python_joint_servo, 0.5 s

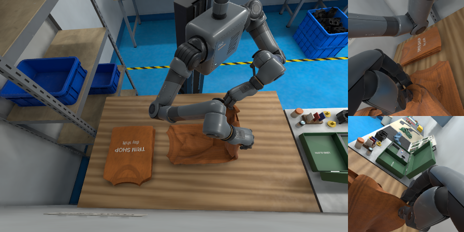R joints -3 48 23 134 79 -85 -13, 462 -310 290, 11 11 -99, 74 66 15, 1, tips 18 43 121, 25 61 126, 6 60 125, -13 51 121. L joints 49 13 -47 121 75 -82 -15, 315 -186 294, -7 -16 -98, 37 91 -18, 0, tips 18 -45 120, 25 -61 125, 6 -60 125, -13 -53 121. Torso joints 672. Base. Camera 469 -637 957, -39 28 -87, 69 72 -8
right.servo_j([-0.057, 0.842, 0.398, 2.333, 1.375, -1.481, -0.234])
right.gripper.move(0.001)
right.move_thumb(0.018, 0.043, 0.121)
right.move_index(0.025, 0.061, 0.126)
right.move_middle(0.006, 0.060, 0.125)
right.move_ring(-0.013, 0.051, 0.121)
left.servo_j([0.857, 0.222, -0.823, 2.119, 1.306, -1.423, -0.259])
left.gripper.move(0.000)
left.move_thumb(0.018, -0.045, 0.120)
left.move_index(0.025, -0.061, 0.125)
left.move_middle(0.006, -0.060, 0.125)
left.move_ring(-0.013, -0.053, 0.121)
torso.move(0.672)
base.move(0.000, 0.000, 0.000)

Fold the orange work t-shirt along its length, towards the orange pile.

right.servo_j([-0.052, 0.845, 0.391, 2.329, 1.372, -1.479, -0.232])
right.gripper.move(0.000)
right.move_thumb(0.023, 0.075, 0.103)
right.move_index(0.023, 0.033, 0.113)
right.move_middle(0.006, 0.045, 0.118)
left.servo_j([0.856, 0.222, -0.821, 2.118, 1.307, -1.423, -0.261])
left.move_thumb(0.023, -0.074, 0.103)
left.move_index(0.023, -0.035, 0.114)
left.move_middle(0.006, -0.046, 0.119)
